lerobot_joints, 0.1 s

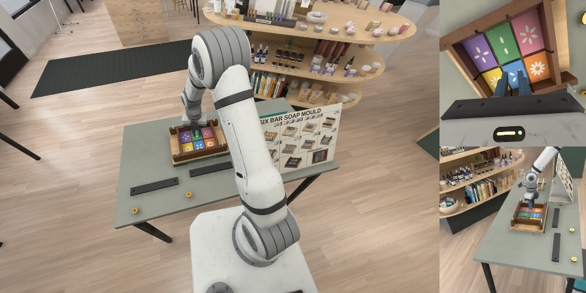R joints -16 37 105 0 38 27, 569 151 919, 0 1 -100, -19 -98 -1, 18. Torso joints 540. Base. Camera -4 137 1563, 59 -11 -80, -18 -98 0
{"j1.pos": -16.4, "j2.pos": 36.8, "j3.pos": 104.6, "j4.pos": 0.4, "j5.pos": 38.3, "j6.pos": 27.2, "grip.pos": 16, "t1.pos": 540.3, "forward.pos": 0.0, "left.pos": 0.0, "turn_left.pos": 0.0}

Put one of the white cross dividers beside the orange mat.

{"j1.pos": -9.7, "j2.pos": 36.6, "j3.pos": 105.4, "j4.pos": -0.1, "j5.pos": 37.9, "j6.pos": 30.8, "grip.pos": 16, "t1.pos": 540.3, "forward.pos": -0.1, "left.pos": 0.0, "turn_left.pos": 0.0}
